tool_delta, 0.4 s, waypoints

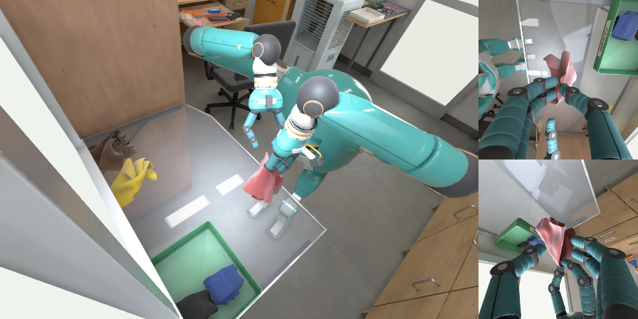R 131 464 437, 14 85 -51, 99 -9 11, 40, tips 0 -29 146, 12 28 147, -12 28 147. L 152 464 354, -6 99 8, -77 0 -64, 0, tips 0 8 146, 12 -8 146, -12 -7 147. Base. Camera 1574, 9 78 62, 99 -12 0

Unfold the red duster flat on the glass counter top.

R513487490499507500501t500499500i500500500m500500500 L498499500t500474485i500517492m500519490 B500500500
